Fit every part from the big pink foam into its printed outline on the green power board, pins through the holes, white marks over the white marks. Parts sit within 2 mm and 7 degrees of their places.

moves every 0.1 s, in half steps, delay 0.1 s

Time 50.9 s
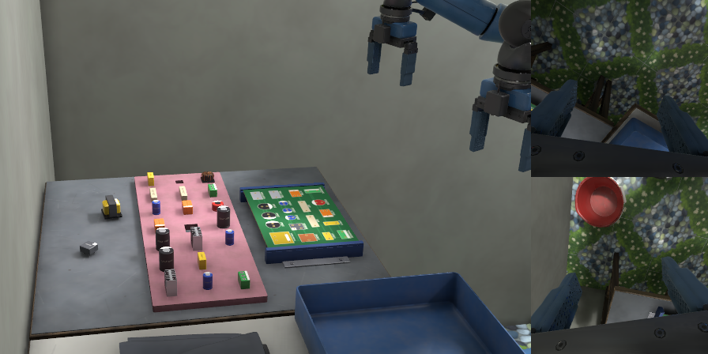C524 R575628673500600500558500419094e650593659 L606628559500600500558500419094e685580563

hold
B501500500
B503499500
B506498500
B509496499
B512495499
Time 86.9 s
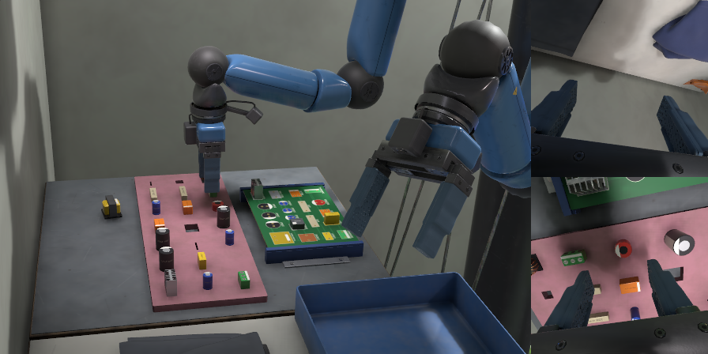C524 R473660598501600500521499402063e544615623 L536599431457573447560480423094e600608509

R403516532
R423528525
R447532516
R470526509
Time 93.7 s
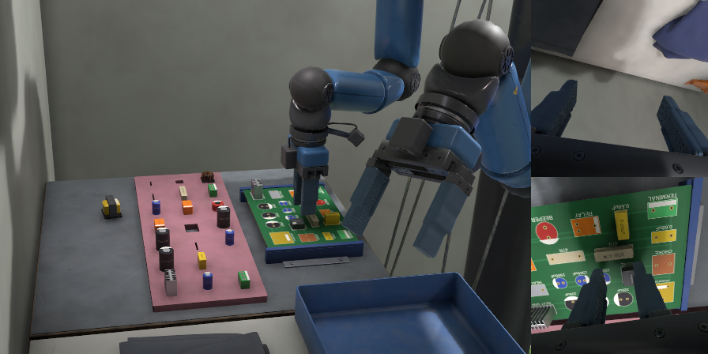C524 R521662574500600500532500405033e568617634 L536599431457573447560480423094e600608509

R392500450500458500500
R394498450500458502500
R412498459500466502500
R437504472500476502500
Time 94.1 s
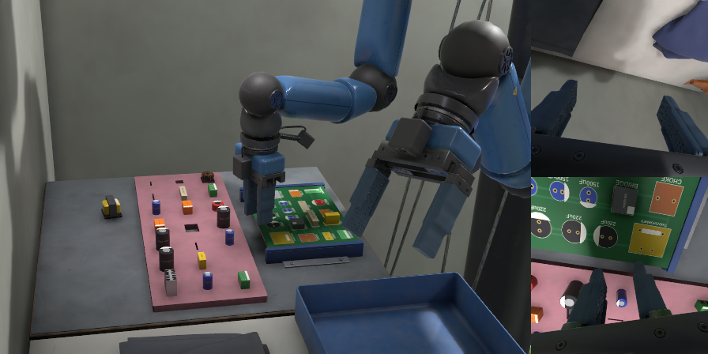C524 R498662563500600500559500419033e553616617 L536600431457573447560480423094e600608509

R463510483500484502500
R482510491500492502500
hold
hold
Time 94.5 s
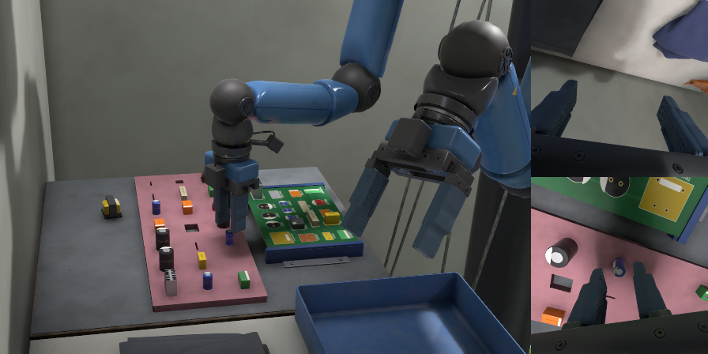C524 R491664560500600500567500426033e549615614 L536599431457573447560480423094e600608509

R500500500500500500500
R500500500
R500504500
R500510500500498500500
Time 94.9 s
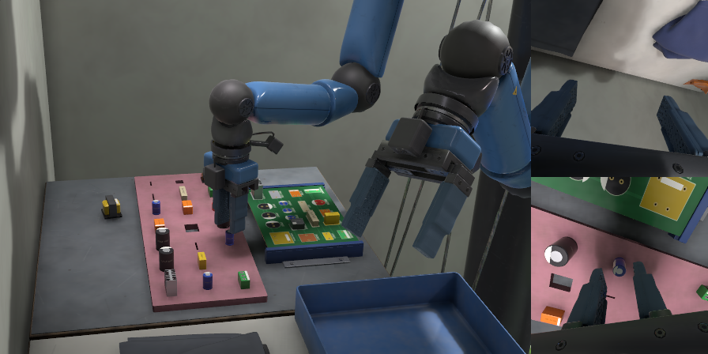C524 R491665560500600500567500426033e549615614 L536599431457573447560480423094e600608509

R500518500500496500500
R500522500
R500520500
R500514500
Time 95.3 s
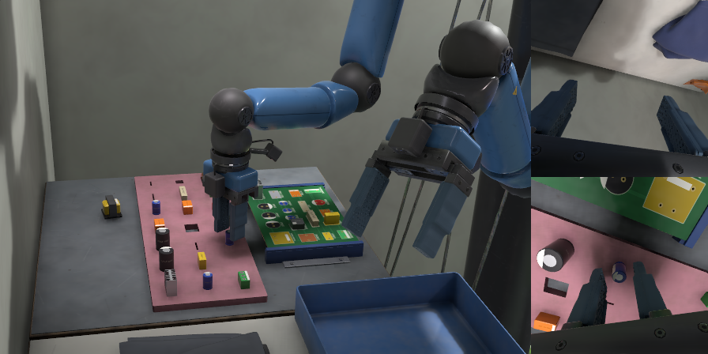C524 R490669560500600500568500427033e549615614 L536599431457573447560480423094e600608509

R500506500500500500479
hold
R500500500
hold
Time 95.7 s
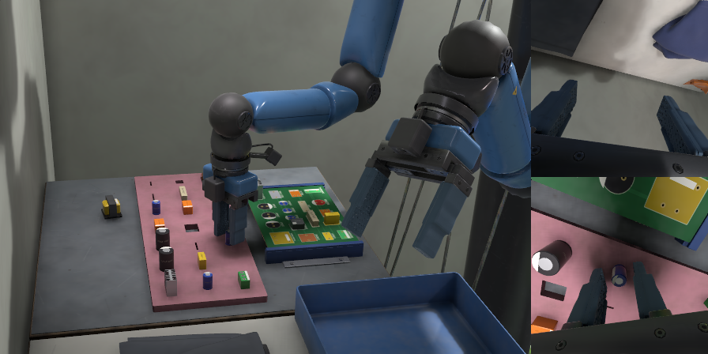C524 R490670560500600500568500427026e549615614 L536599431457573447560480423094e600608509

hold
hold
R500494500
R500484502500500500496
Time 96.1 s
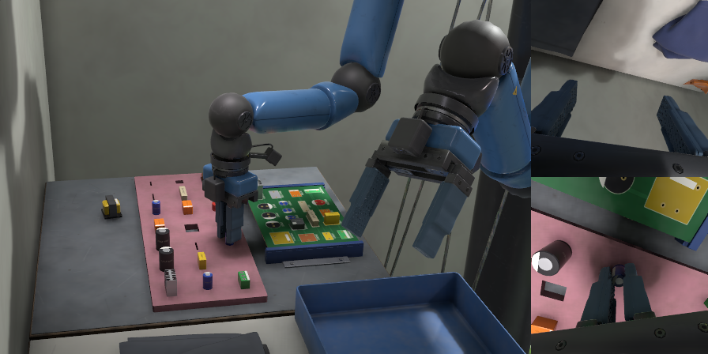C524 R490670560500600500568500427015e549615614 L536599431457573447560480423094e600608509

R504472506
R510466512
R519472527
R532486545
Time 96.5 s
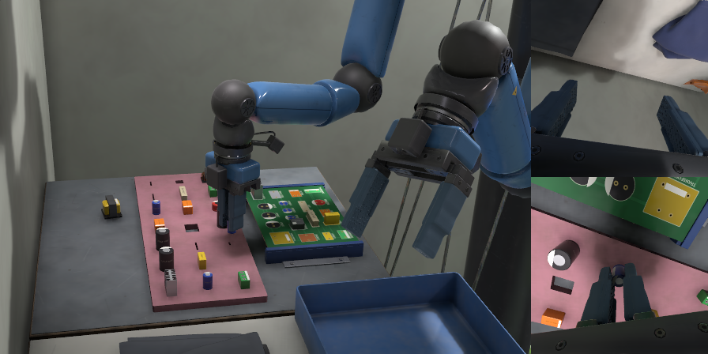C524 R492663563500600500568500427015e551615617 L536600431457573447560480423094e600608509

R546496564
R557498580500502500500
R563500591
R563500591
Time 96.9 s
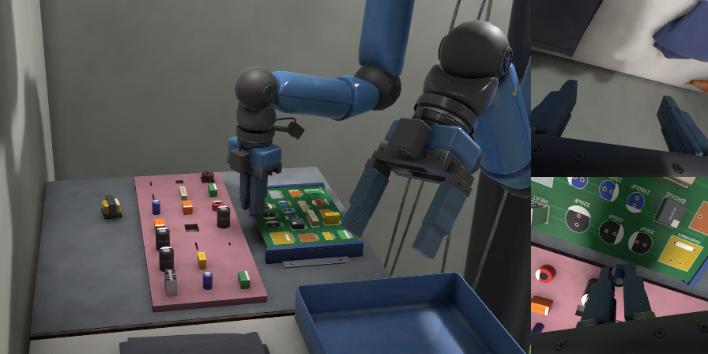C524 R504663580500600500568500426015e566617630 L536599431457573447560480423094e600608509

R557500580
R546500564
R530504545
R517508527500502500500
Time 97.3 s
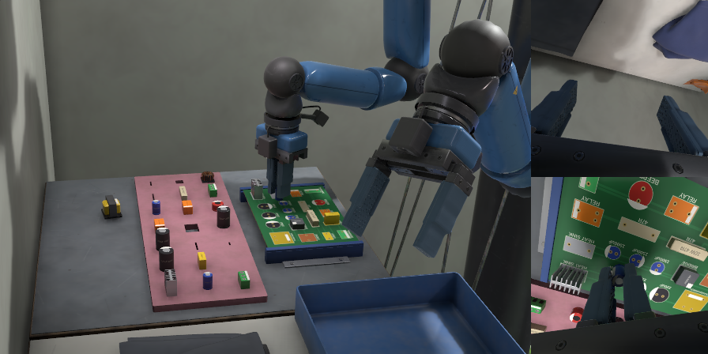C524 R514663594500600500568500426015e580616639 L536599431457573447560480423094e600608509

R510508512
hold
R500500502
hold
hold
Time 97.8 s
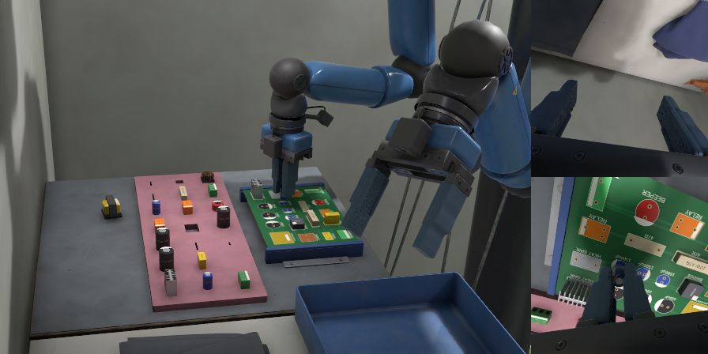C524 R516664596500600500567500426015e582615640 L536599431457573447560480423094e600608509

R500500498502498498500
R500502498
R500504500500498500500
R500508500
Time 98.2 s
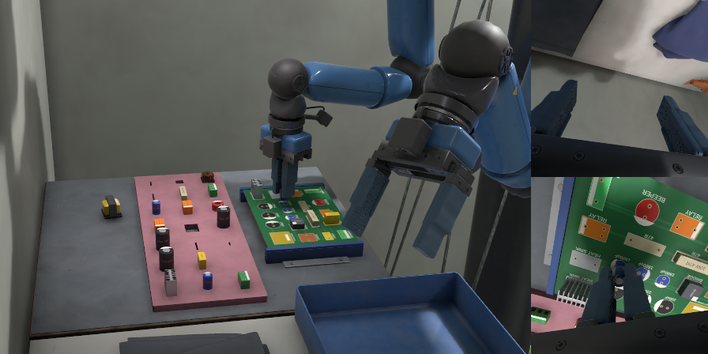C524 R515665596500600500568500427015e581615640 L536599431457573447560480423094e600608509

R502510500
R500510500
R500506502
R500502500
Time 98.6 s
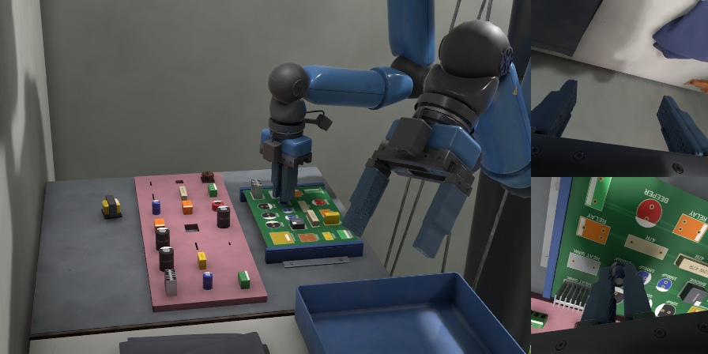C524 R515667596500600500568500427015e581615640 L536599431457573447560480423094e600608509

hold
R500500500
hold
R500500500500500500510
R500500500500500500506
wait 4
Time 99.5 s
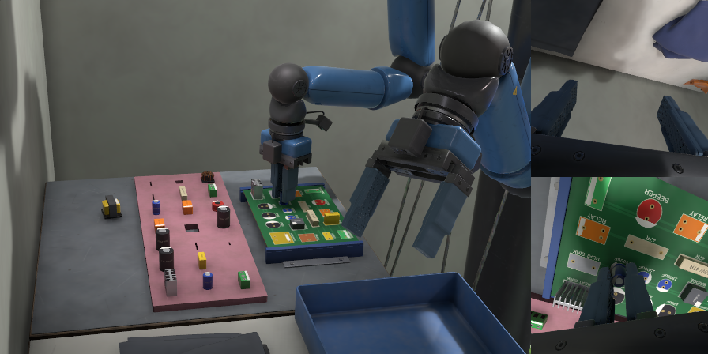C524 R515667596500600500568500427021e581615640 L536599431457573447560480423094e600608509

R500494502
R500482502
R500472500500498500500
R498468500
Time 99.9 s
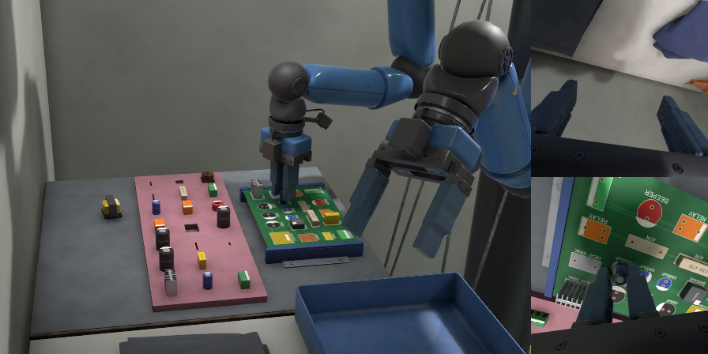C524 R515663596500600500569500427021e581615640 L536599431457573447560480423094e600608509

R486474503500492500508
R468486509500482500500
R445496512500468500500
R421500517500454500500
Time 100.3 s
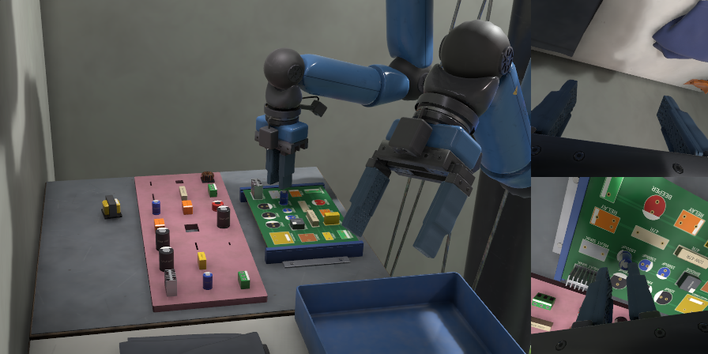C524 R510660597500600500576500435027e577616636 L536599431457573447560480423094e600608509

R401500522500444500500
R387500528502434500500
R383502529502430500500
R385506528500432500500
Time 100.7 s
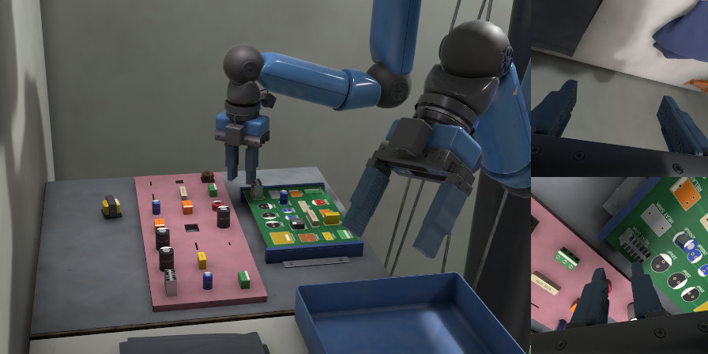C524 R485660603501600500598499481029e559617627 L536599431457573447560480423094e600608509

R399516524500442502500
R421530521500454502500
R445532514500466502500
R470526507500480502500
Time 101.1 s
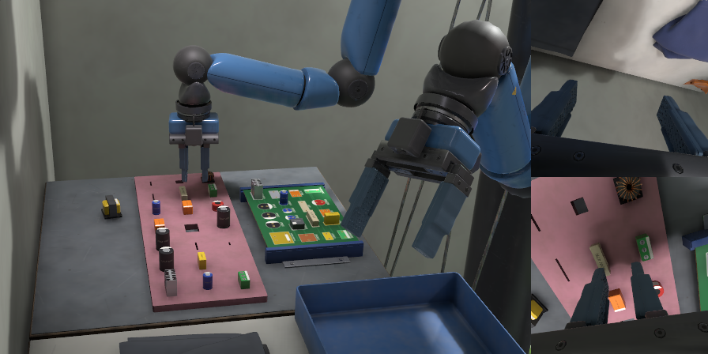C524 R468665608501600500599499515029e544615625 L536599431457573447560480423094e600608509

R488516504500492502500
R496506500
hold
hold
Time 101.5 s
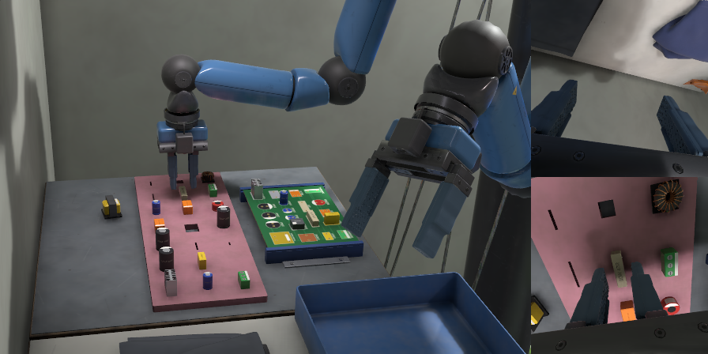C524 R465668608500600500598500521029e543615625 L536599431457573447560480423094e600608509

hold
R500506500
R500512500
R500516500
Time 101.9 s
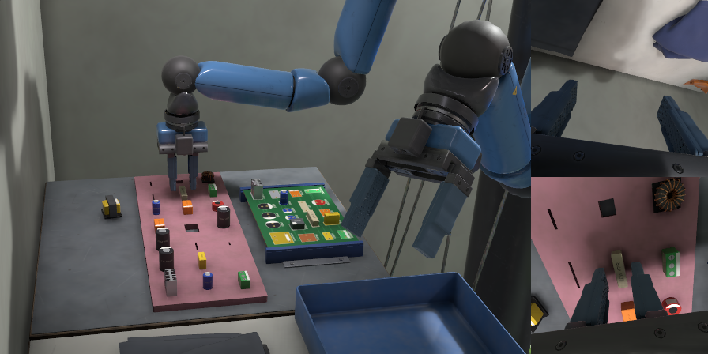C524 R465669608500600500598500521029e543615625 L536599431457573447560480423094e600608509

R502516500
R500512500
R500508500500500500480
hold
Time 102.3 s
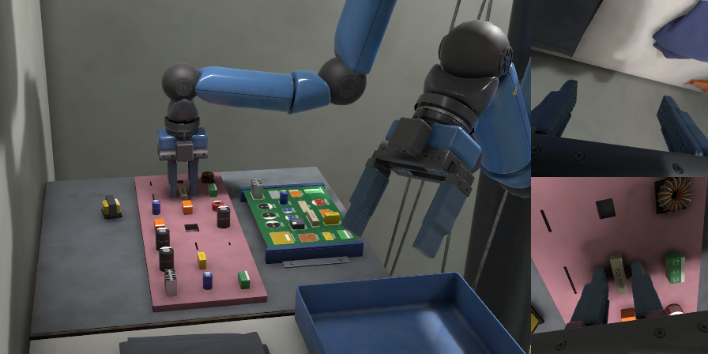C524 R465672608500600500598500521029e543615625 L536599431457573447560480423094e600608509

hold
hold
hold
hold
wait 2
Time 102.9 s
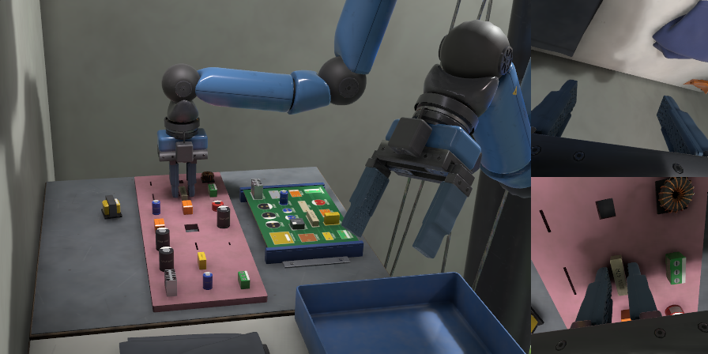C524 R465672608500600500598500521011e543615625 L536599431457573447560480423094e600608509

R500498500
R502488500
R506472498500500500497
R522452495
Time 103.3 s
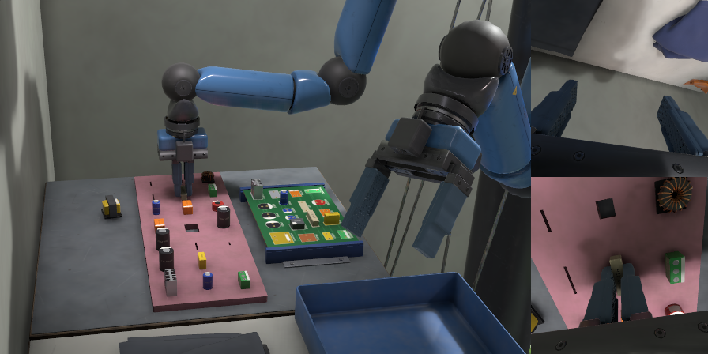C524 R465670608500600500598500521011e544615625 L536599431457573447560480423094e600608509

R542440490
R571448485
R593462478
R611480474
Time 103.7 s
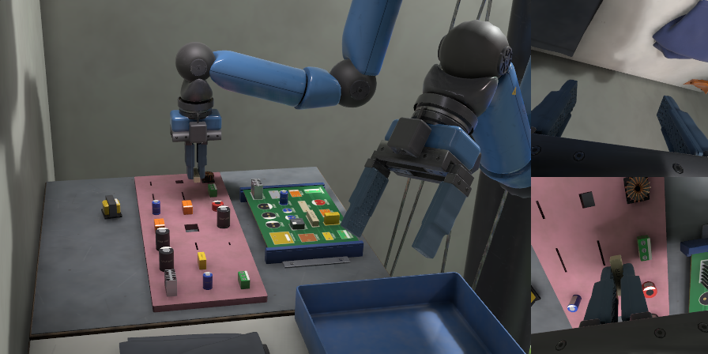C524 R477659605500600500598500521011e555617626 L536600431457573447560480423094e600608509

R621494471
R625500471
R625502471500498498500
R615502472
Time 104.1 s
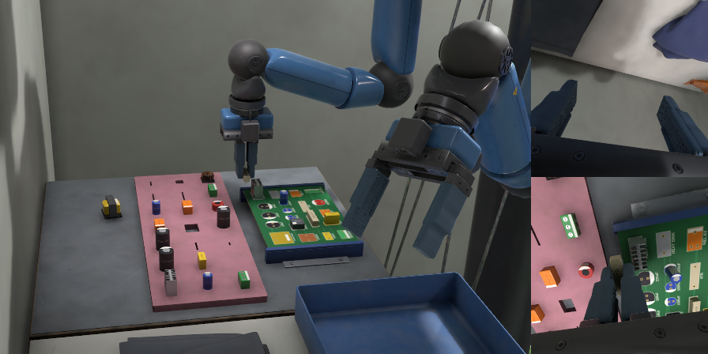C524 R503657599500600500598500521011e575617635 L536599431457573447560480423094e600608509

R601502476
R577506483
R555514488
R530530493
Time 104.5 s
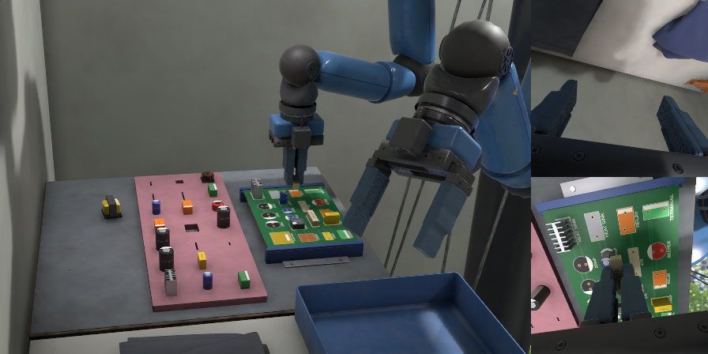C524 R523658594500600501598500522011e583614645 L536599431457573447560480423094e600608509

R512540496
R504534498
R502522500
R500510500
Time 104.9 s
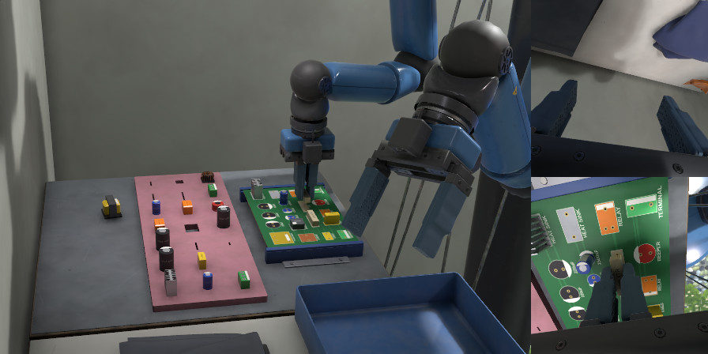C524 R526665593500600500598499521011e584613647 L536599431457573447560480423094e600608509

hold
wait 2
R500500500
R500502498500502502500
R502504498
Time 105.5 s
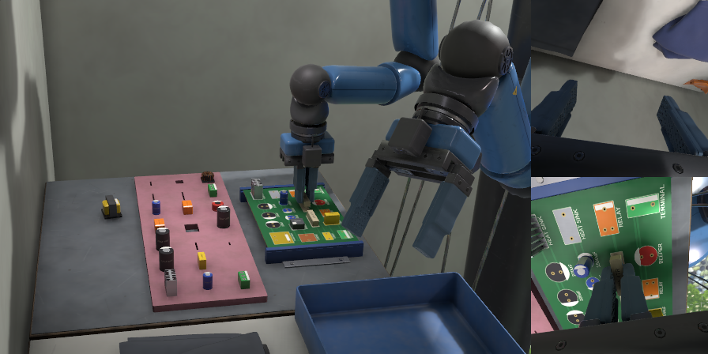C524 R526666593500600500598500521011e584613647 L536599431457573447560480423094e600608509

R502508500
R500510502
R500510500
R500506500
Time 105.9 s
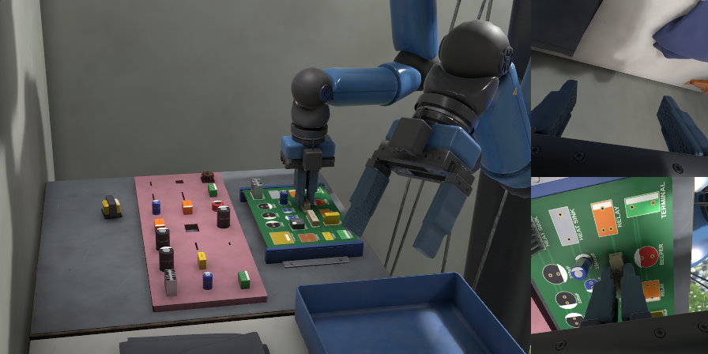C524 R526668593500600500598500521011e584613647 L536599431457573447560480423094e600608509

hold
hold
R500502500500500500506
hold
hold
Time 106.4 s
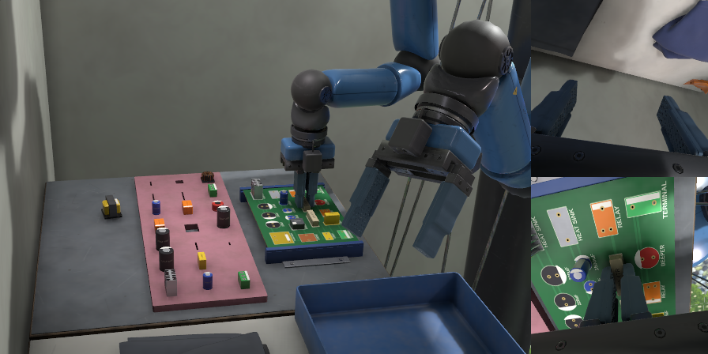C524 R526669593500600500598500521015e584613647 L536599431457573447560480423094e600608509

hold
R500496500
R500486500
R500474500
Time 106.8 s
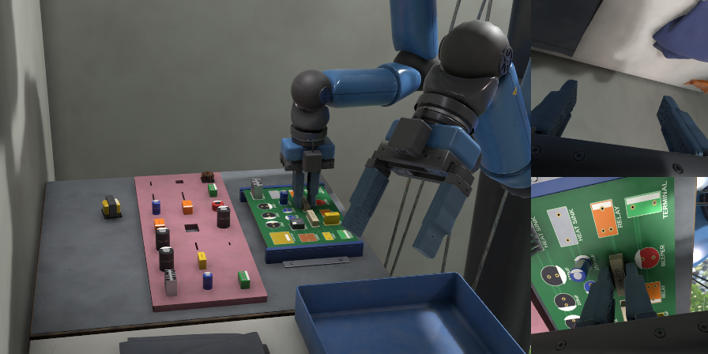C524 R526668593500600500598500521017e584613647 L536599431457573447560480423094e600608509

R500466500
R496464500500500500518
R482476495
R464492489
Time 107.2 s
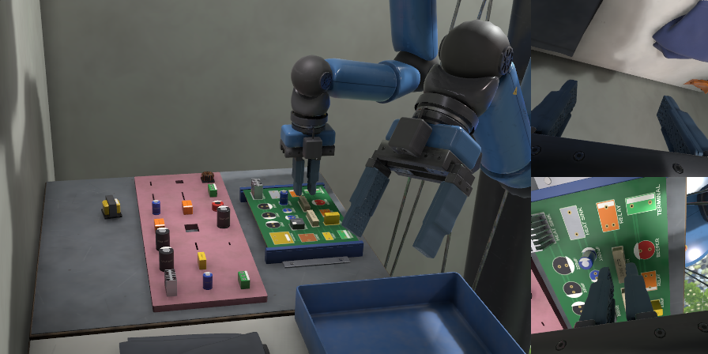C524 R524661593499600500598501521023e583614646 L536599431457573447560480423094e600608509

R439500480
R413500471
R391500464
R380500459500502500500
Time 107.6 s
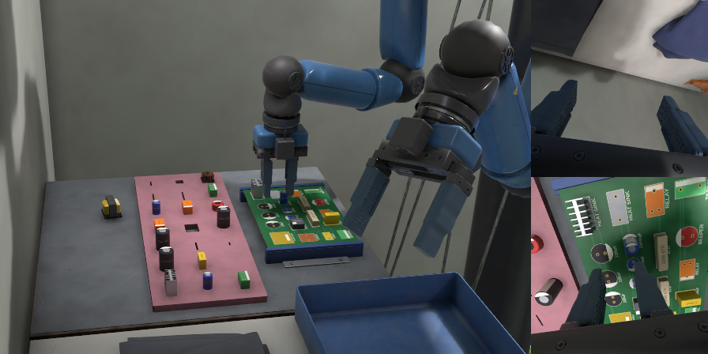C524 R506661587500600500598500521035e570617633 L536599431457573447560480423094e600608509

R376498459
R376498459
R376498459
R381500461
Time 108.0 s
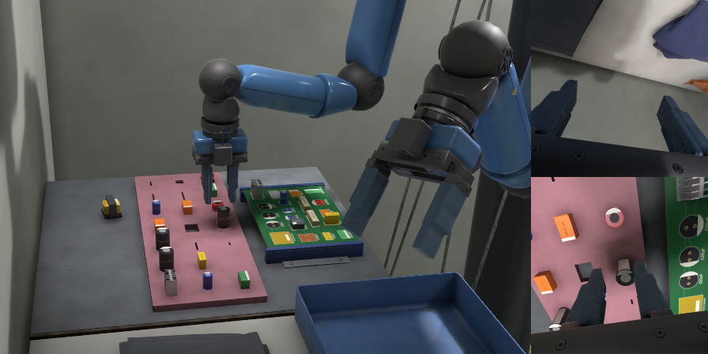C524 R478661577501600500598499520035e546615618 L536599431457573447560480423094e600608509

R397510466
R417520473
R445524482
R470520489
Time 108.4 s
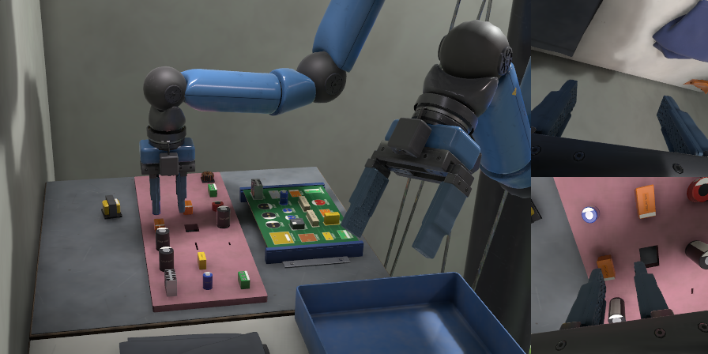C524 R459665571501600500598499520035e529608610 L536600431457573447560480423094e600608509

R488512496
hold
hold
hold
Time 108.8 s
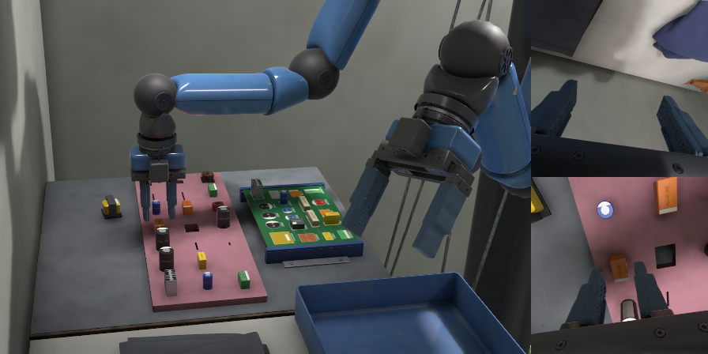C524 R458666571500600500598500520035e528607609 L536599431457573447560480423094e600608509

R502508500
R500516500500498500500
R500522500
R500522500
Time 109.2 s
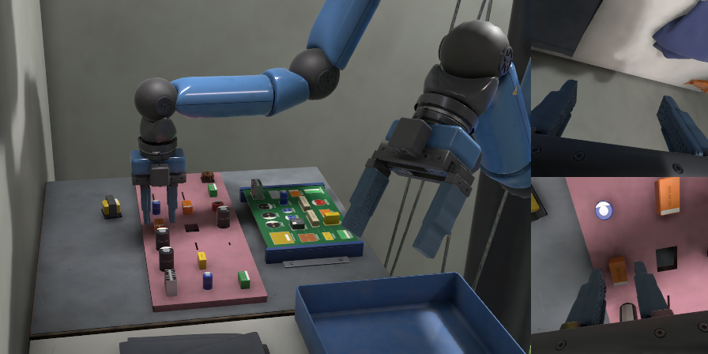C524 R458669571500600500598500521035e528607609 L536599431457573447560480423094e600608509

R502518500
R500510500500500500479
R500504500
hold
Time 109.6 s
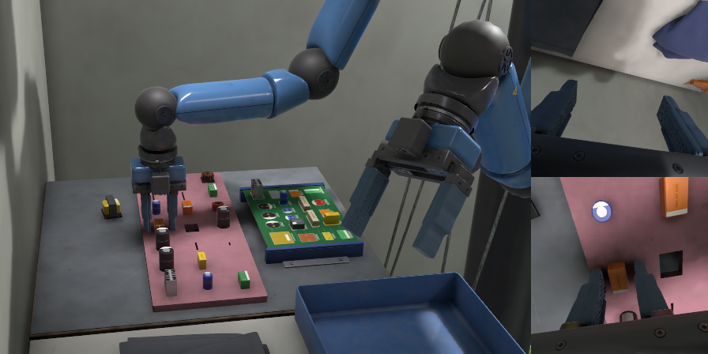C524 R458672571500600500598500521035e528607609 L536599431457573447560480423094e600608509

hold
hold
hold
R500498500
R500488500500500500495
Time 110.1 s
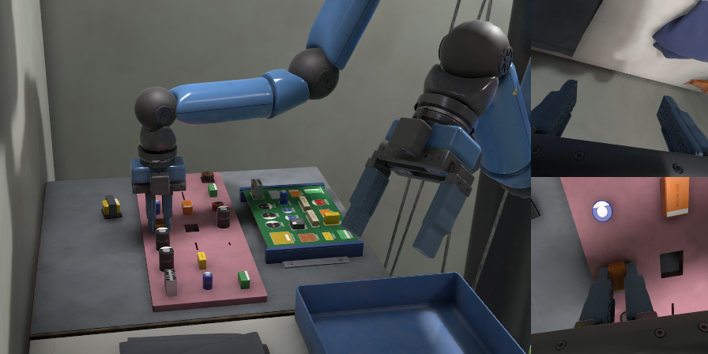C524 R458672571500600500598500521017e528607609 L536599431457573447560480423094e600608509

R502472500500502500500
R512454506500512500500
R522440513500528500500
R537446521500552500500
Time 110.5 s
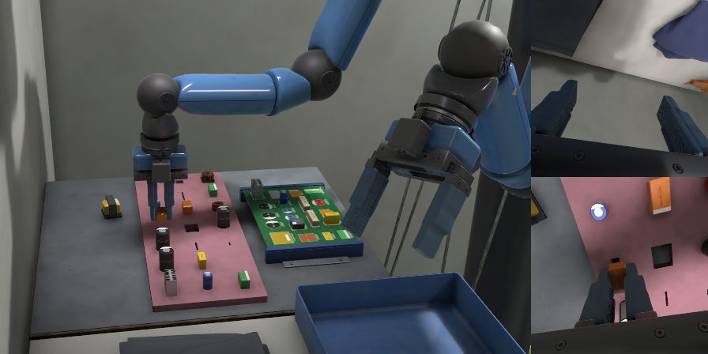C524 R460663572500600500599500510017e530609610 L536600431457573447560480423094e600608509

R553462530500574500500
R565480539500590498500
R570494541500598498500
R572500541500602498500
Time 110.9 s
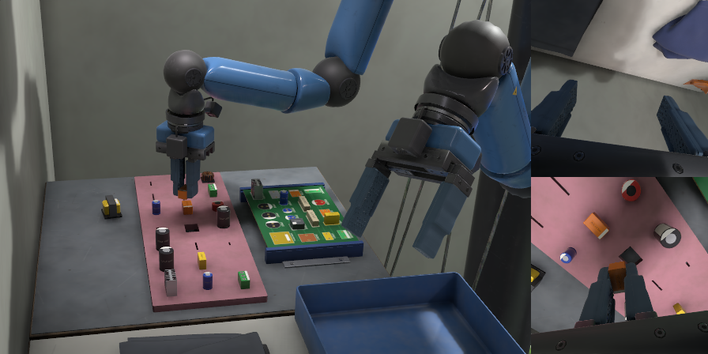C524 R473657580499600500585500448017e543614617 L536599431457573447560480423094e600608509

R572502541500602500500
R572502543500600500500
R572500541500600498500
R570500541500602498500
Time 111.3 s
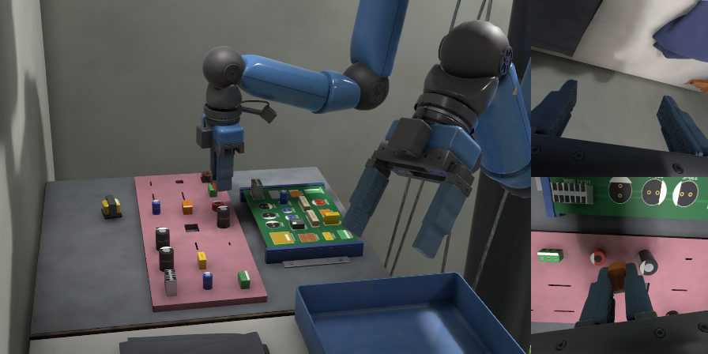C524 R489657589500600500524500403017e558617626 L536599431457573447560480423094e600608509

R570500541500602500500
R570500541500600500500
R570502541500600500500
R570506541500602500500
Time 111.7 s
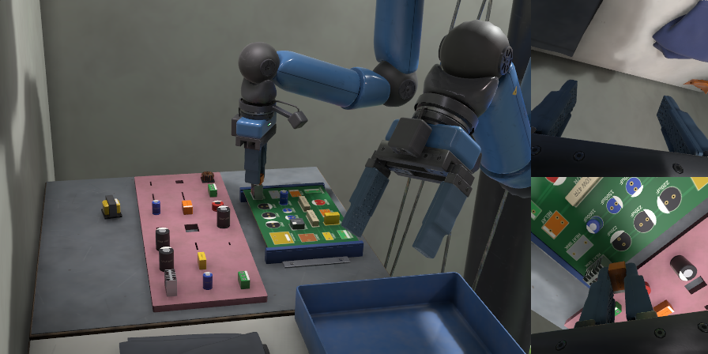C524 R505657598499600500450500414017e574617634 L536599431457573447560480423094e600608509

R570514541500600500500
R563528536500590500500
R553538532500576498500
R537532521500554498500
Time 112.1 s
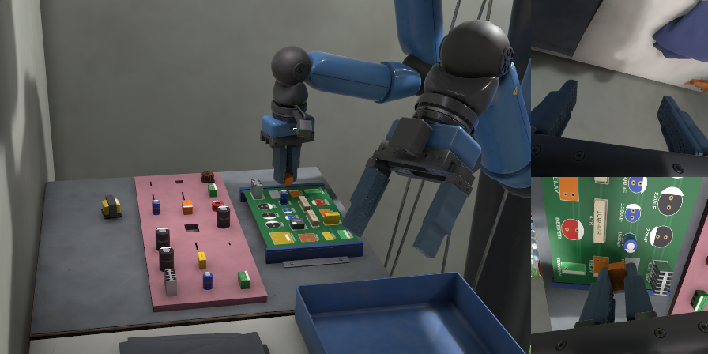C524 R519663606500600500406500465017e590613642 L536599431457573447560480423094e600608509

R522522511500532500500
R510512504500514500500
hold
hold
